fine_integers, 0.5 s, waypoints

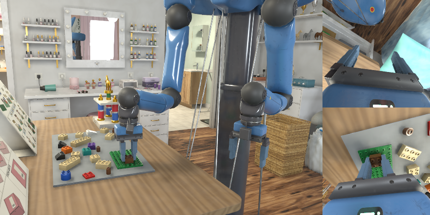R 445 -152 38, -1 0 -100, 87 -49 0, 30. L 250 219 78, 0 0 -100, 0 100 0, 94. Base. Camera 1091 535 424, -75 -62 -20, -64 77 3
44546,-15211,3849,27103,15872,-109,3043,25023,21927,7804,-4,-31415,-3,9400,0,0,0

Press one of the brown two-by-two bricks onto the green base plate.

44405,-15265,2645,27035,15985,-126,47,24990,21928,7796,-4,-31415,-3,9400,-3,-49,-4
